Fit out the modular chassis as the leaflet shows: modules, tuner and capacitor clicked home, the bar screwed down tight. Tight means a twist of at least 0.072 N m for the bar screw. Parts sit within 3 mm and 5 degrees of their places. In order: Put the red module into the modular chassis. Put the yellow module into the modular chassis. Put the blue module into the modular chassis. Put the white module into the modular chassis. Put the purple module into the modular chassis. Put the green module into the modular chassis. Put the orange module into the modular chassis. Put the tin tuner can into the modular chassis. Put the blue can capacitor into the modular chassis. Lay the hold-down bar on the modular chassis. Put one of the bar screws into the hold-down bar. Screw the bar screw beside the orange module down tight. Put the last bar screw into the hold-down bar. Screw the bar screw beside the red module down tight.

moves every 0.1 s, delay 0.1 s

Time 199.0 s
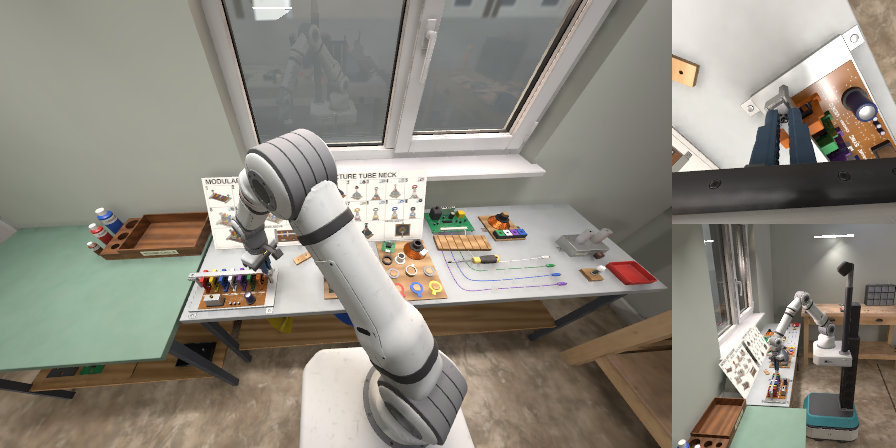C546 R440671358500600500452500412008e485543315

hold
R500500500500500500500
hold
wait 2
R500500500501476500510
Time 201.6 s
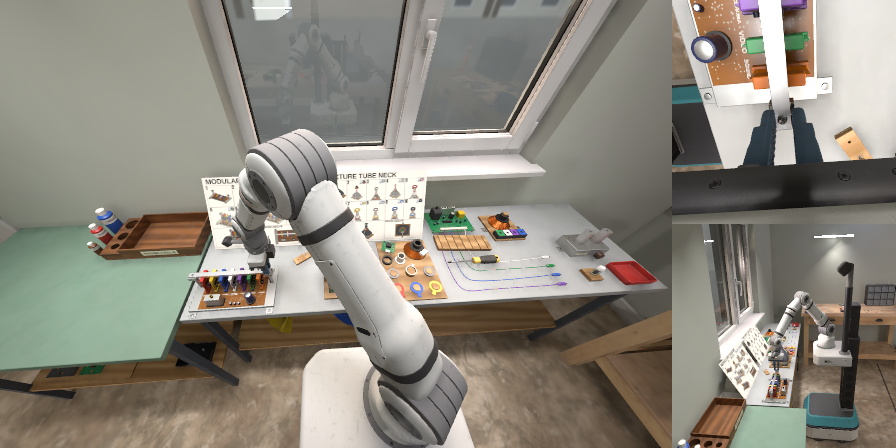C546 R440671358500600499473501596015e485543315

R500500500500441500500
R500500500500442500500
R500500500501441500500
R500500500501441500500
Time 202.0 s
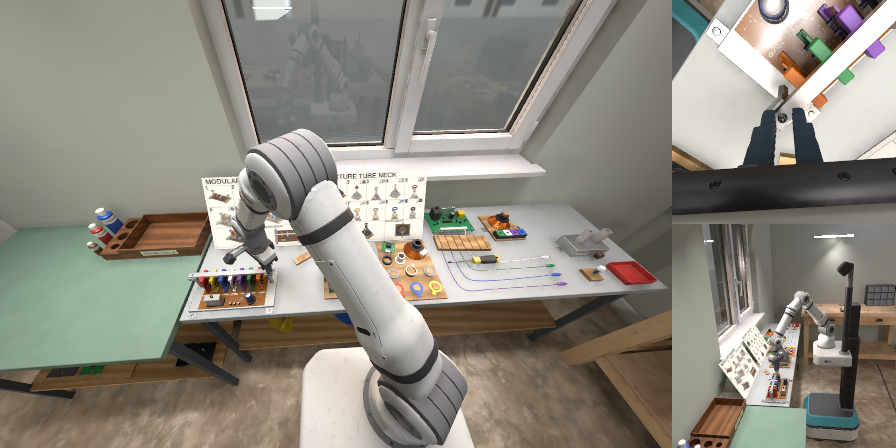C546 R440671358500600499411501546015e485543315

R500500499500441500500
R500500500500442500500
R500500500500445500500
R501500500500464500500
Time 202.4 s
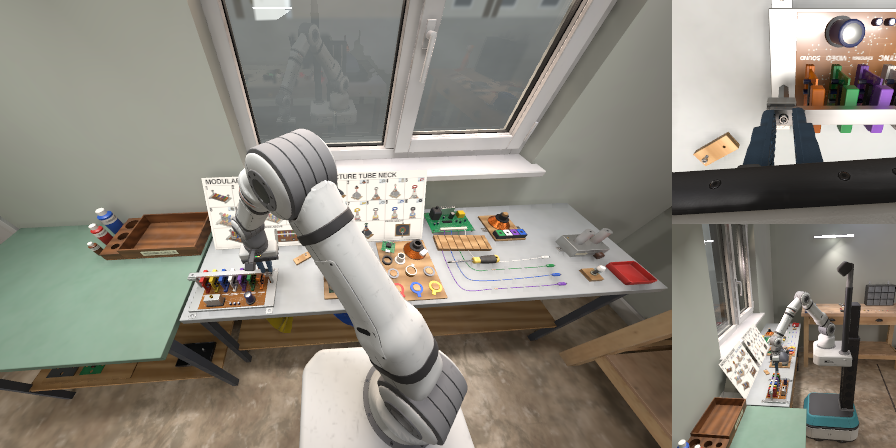C546 R440671358500600500406500465015e485543315

hold
R500500500500498500500
hold
R500500500500504500485
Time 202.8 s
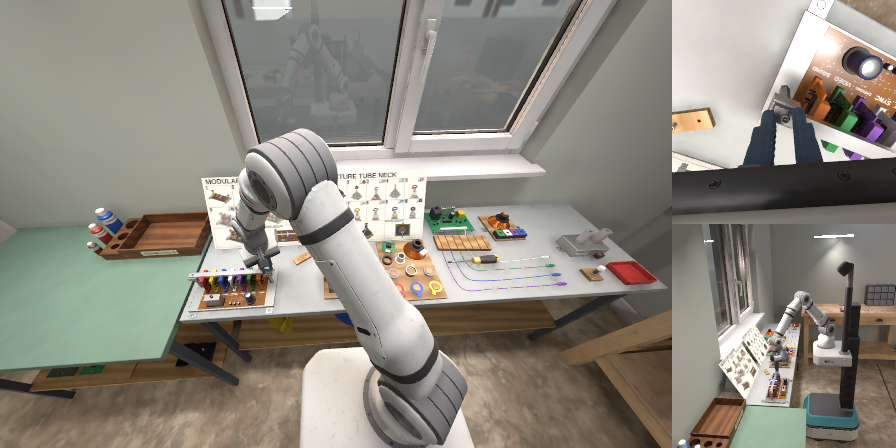C546 R440671358500600500416500446015e485543315

R500500500500523500500
R500500500500544500500
R500500500500556500500
R500500500500559500500
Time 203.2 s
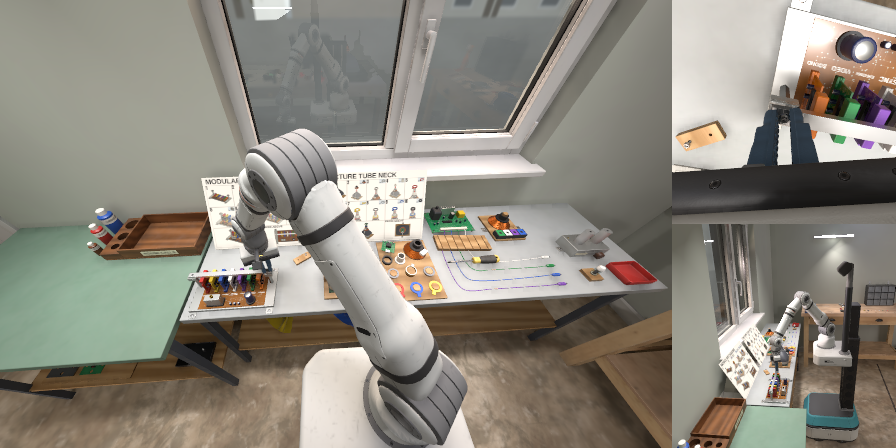C546 R440671358500600500401500483008e485543315

R500500500500559500500
R500500500500559500500
R500500500500559500500
R500500500500559500500
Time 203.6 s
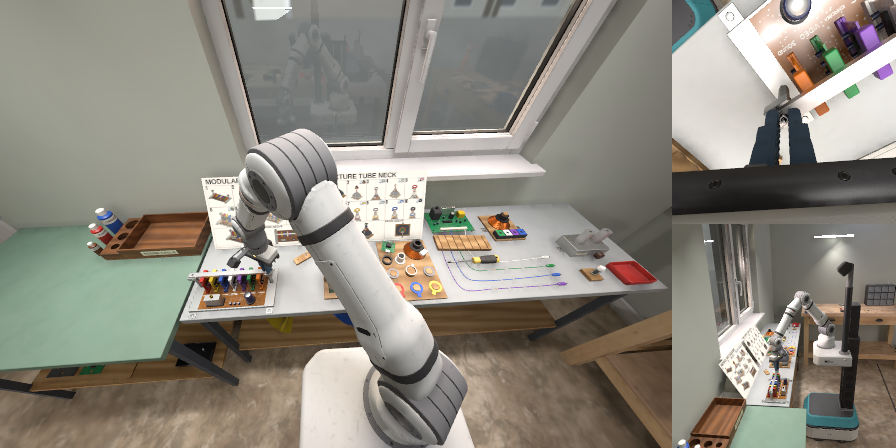C546 R440671358500600500421501562008e485543315

R500500500500559500500
R499500501500559500500
R499500501500558500500
R499500501501558500500
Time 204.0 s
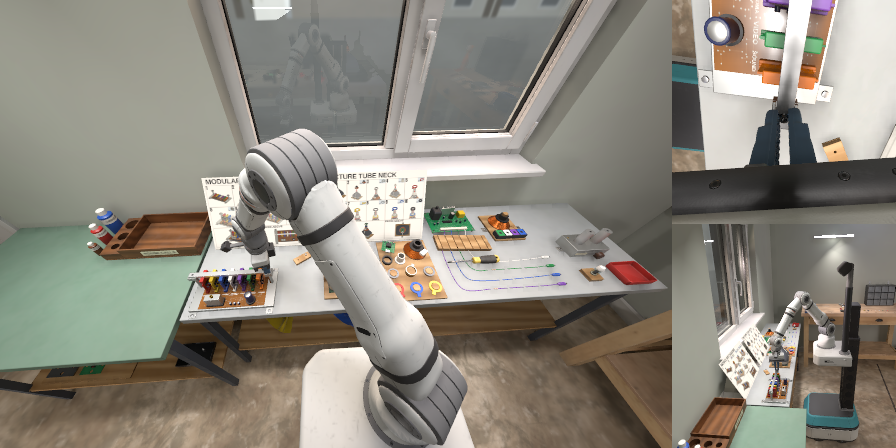C546 R440671358501600499492501600008e485543315

R499500501501559500500
R499500501500559500500
R499500501500559501500
R500500501501559501500
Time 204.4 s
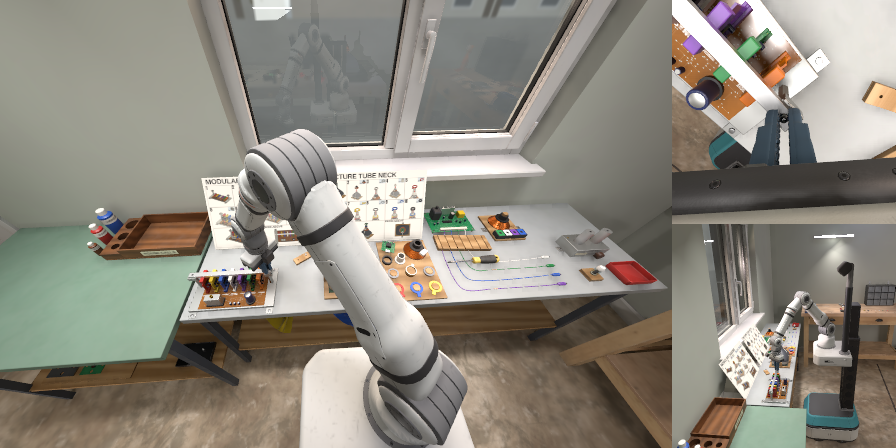C546 R440671358501600499568500573008e485543315

R500500501501559500500
R500500501500559500500
R500500502500559500500
R500500502501559500500
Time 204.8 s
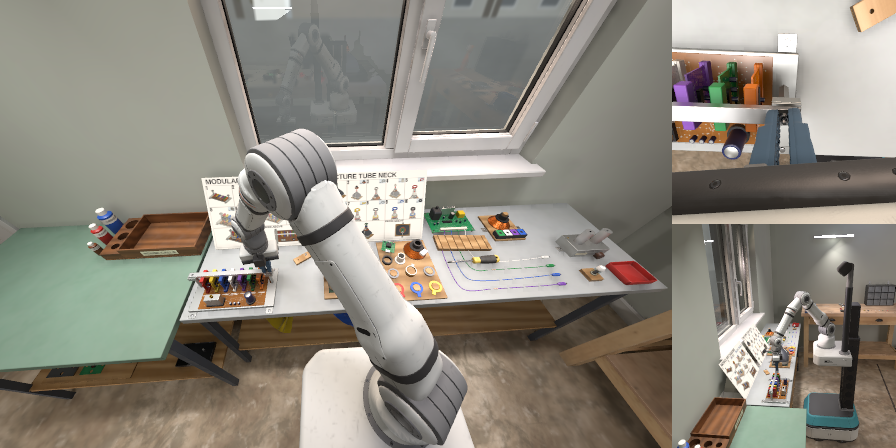C546 R440671358501600499600499499008e485543315

R500500502501558500500
R500500502501558500500
R500500501500559500500
R500500501500559500500
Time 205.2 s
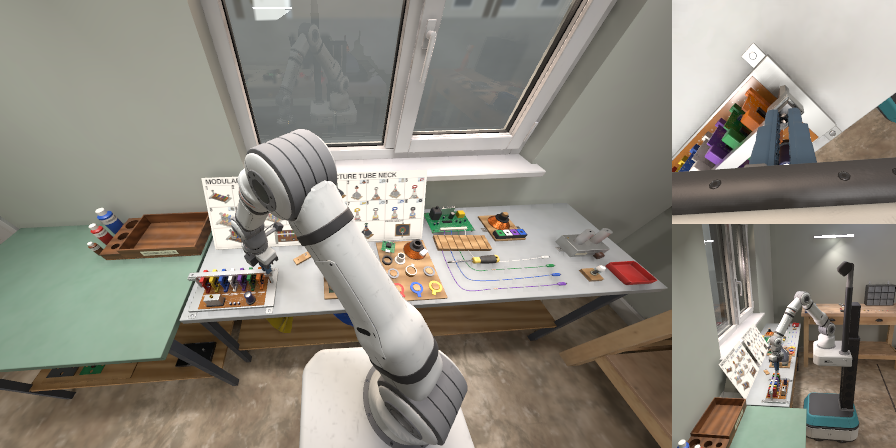C546 R440671358501600499567499426008e485543315

R500500501501559500500
R500500501501559500500
R500500501501559501500
R500500501501555501500
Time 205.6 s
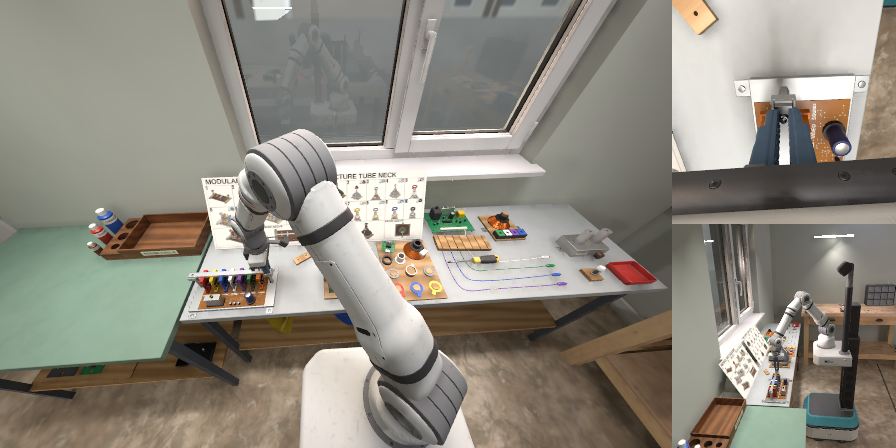C546 R440671358501600499491499400008e485543315

R500500501500536500500
R499500501500515500500
hold
R500500501
